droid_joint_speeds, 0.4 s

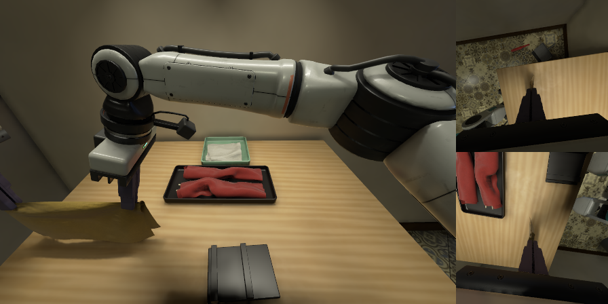R joints 108 -10 -89 70 110 -77 -10, 400 205 163, -1 30 -95, -100 -2 0, 2. L joints 100 78 -79 97 -85 111 111, 402 461 157, 0 0 -100, 100 2 0, 2. Torso joints 315. Base. Head 0 34. Camera 158 0 452, 82 0 -57, 0 -100 0

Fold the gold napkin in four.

[0.09, 0.22, 0.00, 0.38, 0.06, 0.05, 0.16, 1.00, 0.03, 0.04, 0.06, 0.26, 0.12, 0.06, 0.24, 1.00, 0.001, 0.000, 0.000, 0.000, 0.00, 0.00]
